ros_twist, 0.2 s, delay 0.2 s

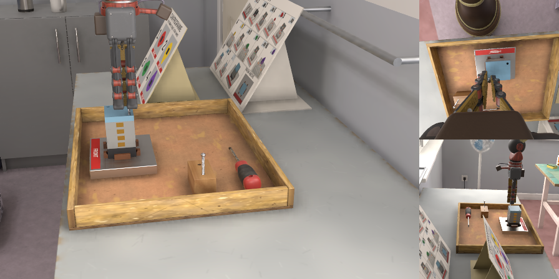R 508 164 150, -1 0 -100, -11 99 0, 8. Base. Camera 616 -842 494, 5 92 -40, 100 -5 0

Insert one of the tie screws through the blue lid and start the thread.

twist: {linear: {x: 0.002, y: 0.000, z: -0.016}, angular: {x: 0.00, y: 0.00, z: 0.00}}
gripper: {position: 0.000}
cmd_vel: {linear: {x: 0.000, y: 0.000}, angular: {z: 0.00}}
